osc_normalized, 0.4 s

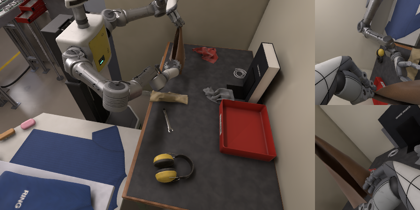R 563 56 1072, -30 93 -21, 95 30 0, 31, tips 15 27 134, 25 75 135, 7 74 135, -11 75 131. L 588 109 1301, 60 -20 -77, 16 98 -13, 0, tips 18 -46 134, 29 -53 135, 6 -53 136, -11 -52 132. Base. Camera 687 -881 1820, -14 61 -78, 98 22 -1

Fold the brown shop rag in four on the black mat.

[-0.039, 0.144, -0.001, 0.000, 0.000, 0.000, 0.40, 0.000, 0.000, 0.000, 0.000, 0.000, 0.000, 0.000, 0.000, 0.000, 0.000, 0.000, 0.000, 0.000, 0.002, 0.000, 0.000, 0.000, 0.000, 1.00, 0.000, 0.000, 0.000, 0.000, 0.000, 0.000, 0.000, 0.000, 0.000, 0.000, 0.000, 0.000, 0.000, 0.000, 0.000]
